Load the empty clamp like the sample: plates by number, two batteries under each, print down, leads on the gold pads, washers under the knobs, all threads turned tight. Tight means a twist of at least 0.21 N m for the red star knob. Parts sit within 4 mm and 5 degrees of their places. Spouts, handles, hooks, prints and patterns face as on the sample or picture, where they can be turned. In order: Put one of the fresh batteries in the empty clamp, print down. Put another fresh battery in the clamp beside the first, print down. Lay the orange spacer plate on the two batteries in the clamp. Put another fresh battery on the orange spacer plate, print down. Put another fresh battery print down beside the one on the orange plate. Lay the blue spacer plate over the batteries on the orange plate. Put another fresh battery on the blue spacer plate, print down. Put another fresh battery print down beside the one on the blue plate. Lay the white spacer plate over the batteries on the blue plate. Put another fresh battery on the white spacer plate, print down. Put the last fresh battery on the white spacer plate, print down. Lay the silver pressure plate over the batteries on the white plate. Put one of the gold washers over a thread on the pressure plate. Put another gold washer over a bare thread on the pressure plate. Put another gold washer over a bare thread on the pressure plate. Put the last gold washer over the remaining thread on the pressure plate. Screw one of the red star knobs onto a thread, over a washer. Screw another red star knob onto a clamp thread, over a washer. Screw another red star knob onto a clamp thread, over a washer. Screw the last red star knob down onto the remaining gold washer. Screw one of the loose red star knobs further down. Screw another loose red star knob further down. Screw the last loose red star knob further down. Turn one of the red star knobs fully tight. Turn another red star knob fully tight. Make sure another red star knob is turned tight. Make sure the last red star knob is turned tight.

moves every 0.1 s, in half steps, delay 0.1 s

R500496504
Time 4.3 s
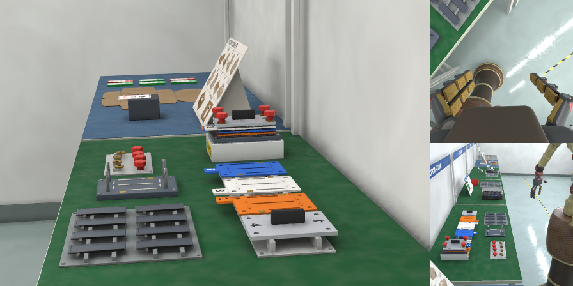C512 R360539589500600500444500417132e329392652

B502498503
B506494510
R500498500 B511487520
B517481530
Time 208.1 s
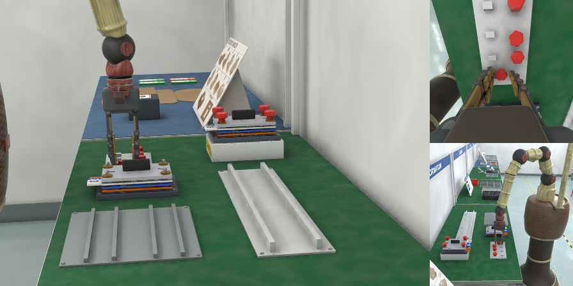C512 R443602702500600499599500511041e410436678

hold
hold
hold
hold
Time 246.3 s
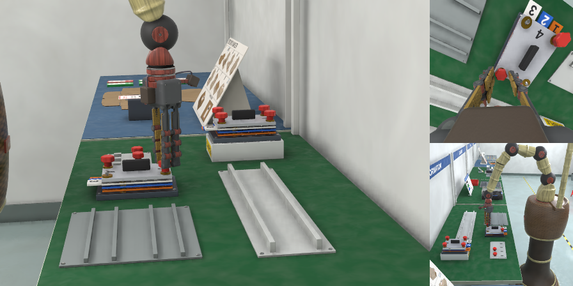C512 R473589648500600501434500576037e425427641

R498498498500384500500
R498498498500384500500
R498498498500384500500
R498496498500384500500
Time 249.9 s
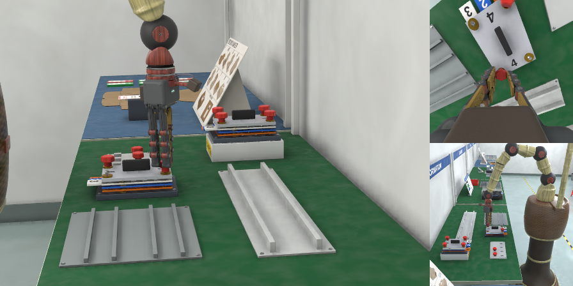C512 R473589649500600499542500591029e425427641

R498498498500616500500
R498498498500616500500
R496498498500616500500
R496498498500616500500
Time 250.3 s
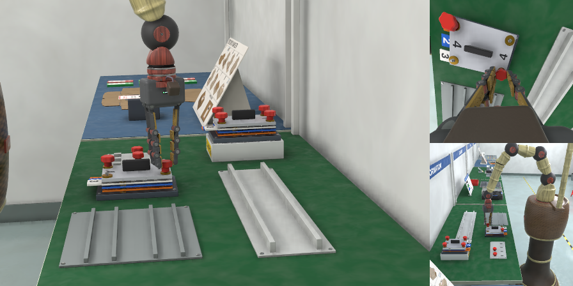C512 R473590649500600499595500531029e426427642

R496498498500616500500
R496498498500616500500
R496498498500616500500
R496498498500616500500
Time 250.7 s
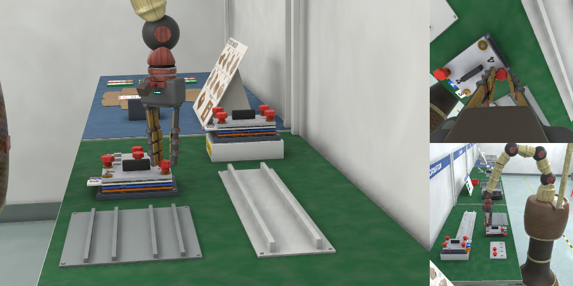C512 R473590649499600499587500451029e426427642

R496496498500616500500
R496496498500616500500
R496496500500616500500
R496496500500618500500
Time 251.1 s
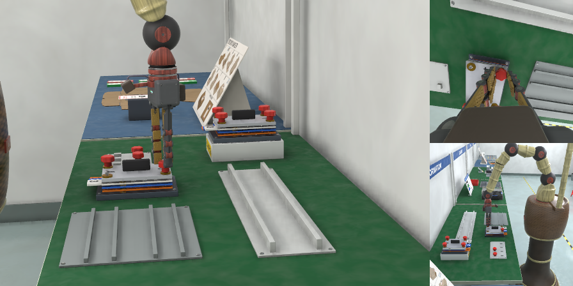C512 R473590648499600500524500403029e426427641

R496496500500618500500
R496496500500616500500
R496496500500616500500
R496496500500616500500
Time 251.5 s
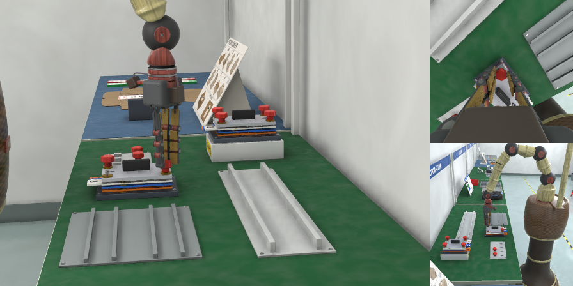C512 R473590648499600500444500417029e426427641

R496496500500616500500
R498496500500616500500
R498496500502616500500
R498496500502616500500
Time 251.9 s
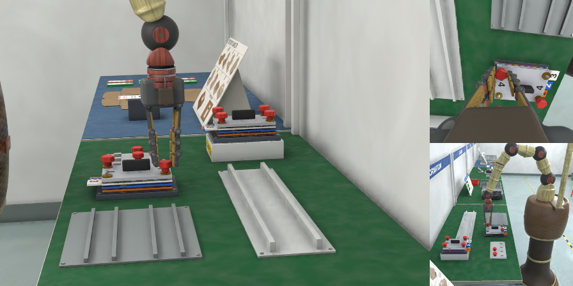C512 R473590648500600500401500484029e426427641

R498496500500616500500
R498496500500616500500
R498496500500616500500
R498496500502608500510
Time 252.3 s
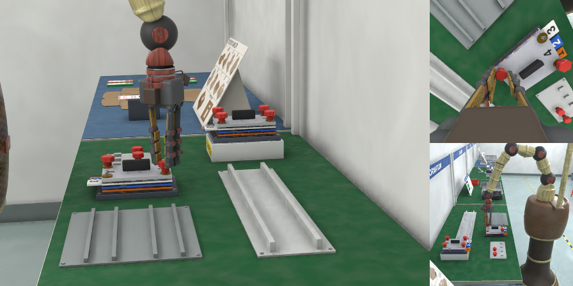C512 R472590648500600500421500562029e426427641

R498496500502568500508
hold
R498498498500502500500
hold
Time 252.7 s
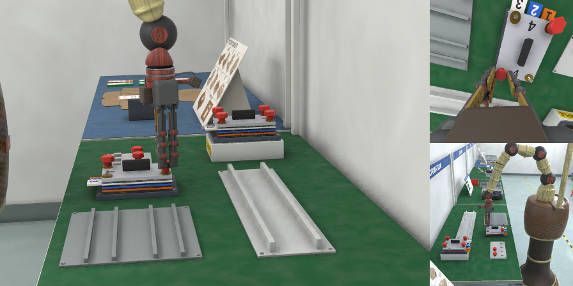C512 R472590649501600500461500592033e426427641

hold
R500496498
hold
hold
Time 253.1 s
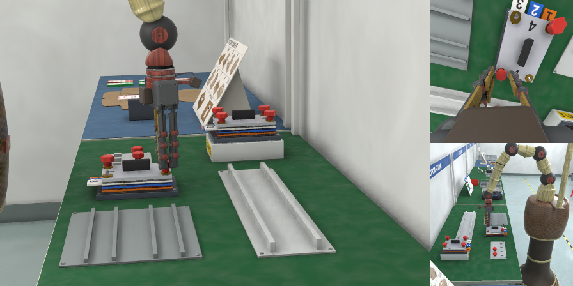C512 R473590648501600500461500592037e426427641

hold
R498496498500454500500
R498496498500408500500
R498496498500386500500
R498498498500384500500
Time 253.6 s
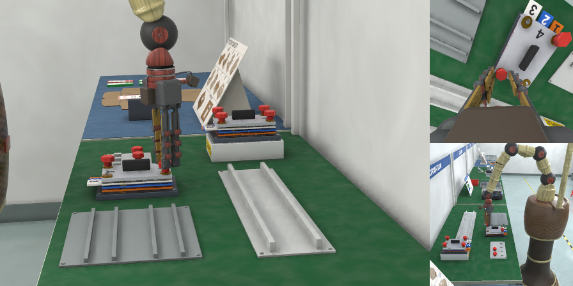C512 R473590648501600500435500576037e426427641

R498498498500384500500
R498496498500384500500
R498496498500384500500
R498496498500384500500
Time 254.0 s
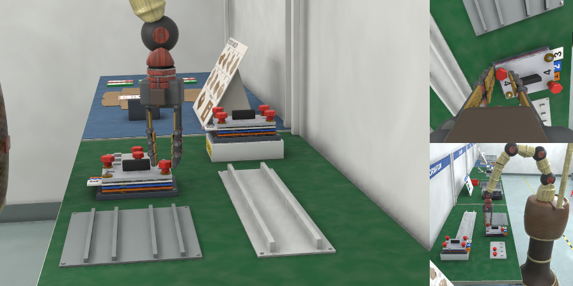C512 R473590648500600500400500504037e426427641

R496498498500384500500
R498498498502382500500
R498496498500382500500
R498496498500384500500
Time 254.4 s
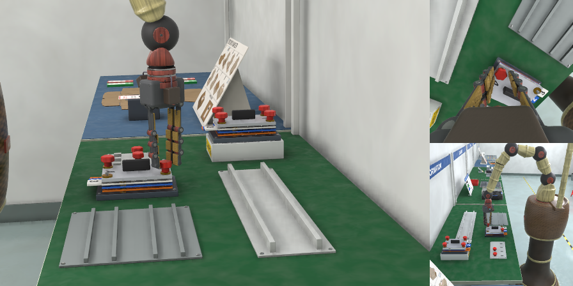C512 R472590648499600500430500429037e426427641

R498496500500384500500
R498498498500384500500
R498498498500384500500
R498498498500384500500
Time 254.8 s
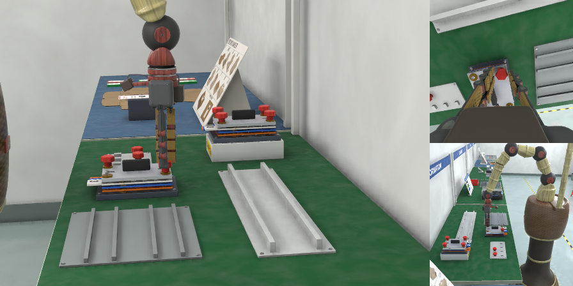C512 R473590649499600500505500400037e426427641

R498496498500384500500
R498496498500384500500
R498496498500384500500
R498496498500384498500
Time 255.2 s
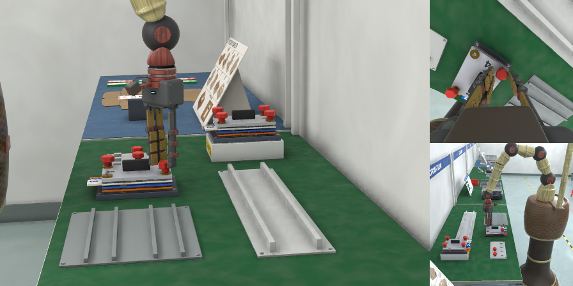C512 R472590648499600499577500436037e426427642

R498496498500384498500
R498498498500384500500
R498498498500384500500
R498498498500384500500
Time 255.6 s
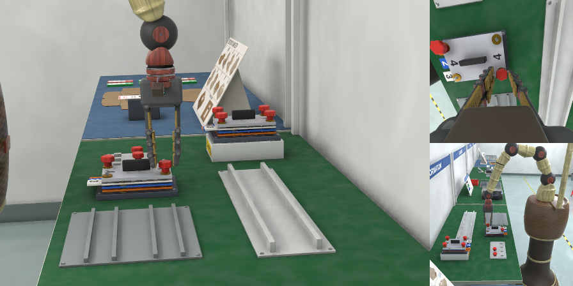C512 R472590648500600499599500513037e426427642

R500496498500384500500
R498496498500384500500
R498496498500384500500
R498496498500392500482
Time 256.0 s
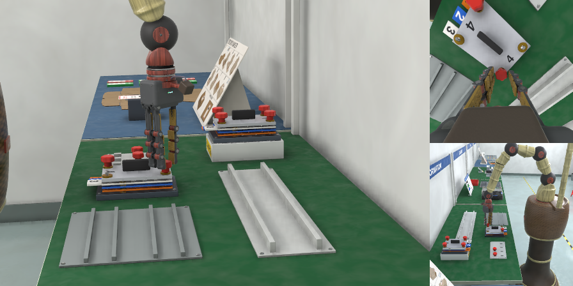C512 R473590648501600499558500581037e426427642

R498496498500432500500
hold
hold
hold
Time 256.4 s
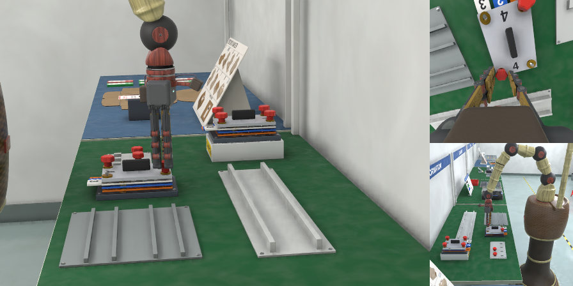C512 R472590648501600500511500599032e426427641

R498496498
hold
hold
hold
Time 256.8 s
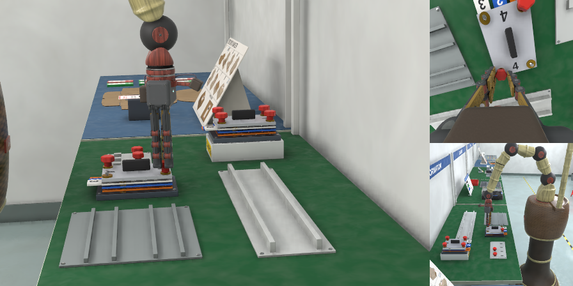C512 R472590649501600500511500599029e426427641

R498496498500546500500
R498496498500592500500
R498496498500616500500
R498496498500616500500
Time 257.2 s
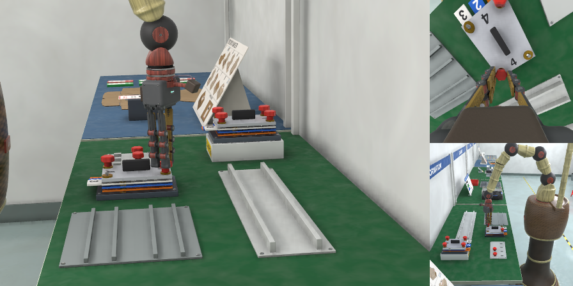C512 R472590649500600499550500587029e426427642

R498496498500616500500
R498496496500616500500
R498496496500616500500
R496496496500616500500
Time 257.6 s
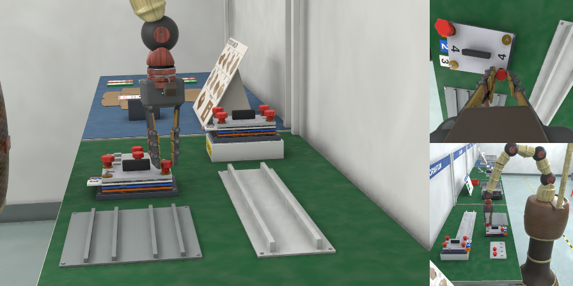C512 R473590649500600499598500522029e426427642

R496496498500616500500
R496496498500618500500
R496496498500618500500
R496496498500616500500
